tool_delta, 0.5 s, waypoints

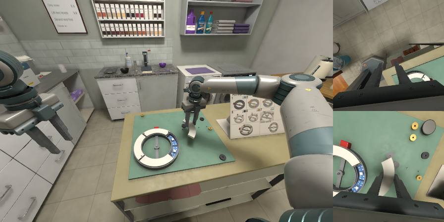R 152 479 512, 0 100 0, 95 -1 30, 40. L -370 326 245, 0 100 0, 9 0 100, 44. Base. Camera 1417, 0 60 80, 100 0 0

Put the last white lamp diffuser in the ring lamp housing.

R452383507500499505494 L500500500 B500501500
